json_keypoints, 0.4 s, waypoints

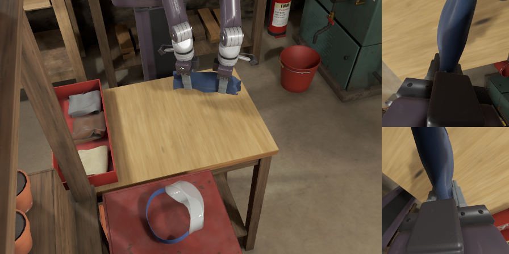R 458 6 899, 4 9 -100, 90 -44 0, 32. L 514 120 901, -4 -8 -100, -90 43 0, 28. Base. Camera 1555 -219 1874, -66 14 -74, 23 97 -3
{"right": {"points": [452.7, -5.0, 1018.7, 434.2, 17.2, 899.4, 481.2, -6.1, 899.3]}, "left": {"points": [518.7, 130.1, 1020.4, 492.1, 130.5, 901.0, 535.3, 109.7, 900.9]}, "base": [0.0, 0.0, 0.000]}

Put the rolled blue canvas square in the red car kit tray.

{"right": {"points": [450.2, 10.6, 1026.8, 435.6, 31.3, 907.4, 474.4, 9.9, 907.2]}, "left": {"points": [524.2, 143.5, 1030.4, 501.6, 143.1, 910.9, 536.1, 123.4, 911.0]}, "base": [-0.1, -0.1, 0.000]}
